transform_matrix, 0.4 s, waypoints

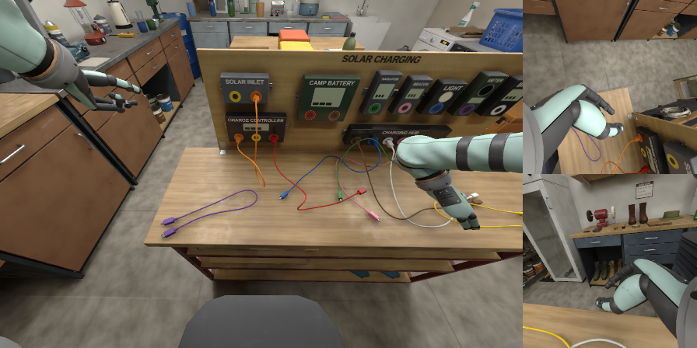R 330 -494 115, -15 -78 -61, -98 19 0, 11, tips 13 22 104, 13 56 106, 5 37 62. L 500 278 328, 70 -55 -45, 0 -64 77, 10, tips 13 -23 105, 12 -56 105, 5 -36 62. Base. Head 0 42. Camera 141 11 504, 65 -1 -76, 0 -100 1
right matrix: -0.114 -0.983 -0.146 0.330 -0.596 0.185 -0.782 -0.494 0.795 -0.001 -0.606 0.115; gripper: 0.011; thumb: 0.013 0.022 0.104; index: 0.013 0.056 0.106; middle: 0.005 0.037 0.062
left matrix: 0.712 -0.001 0.702 0.500 0.541 -0.636 -0.550 0.278 0.447 0.772 -0.452 0.328; gripper: 0.010; thumb: 0.013 -0.023 0.105; index: 0.012 -0.056 0.105; middle: 0.005 -0.036 0.062
base: 0.000 0.000 0.000
head: 0.001 0.741

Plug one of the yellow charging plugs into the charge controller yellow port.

right matrix: -0.118 -0.981 -0.154 0.330 -0.602 0.194 -0.775 -0.502 0.790 0.001 -0.613 0.111; gripper: 0.012; thumb: 0.013 0.023 0.104
left matrix: 0.713 -0.001 0.701 0.500 0.538 -0.640 -0.548 0.268 0.450 0.768 -0.456 0.330; thumb: 0.013 -0.024 0.104; index: 0.013 -0.057 0.105
base: -0.001 -0.095 0.002
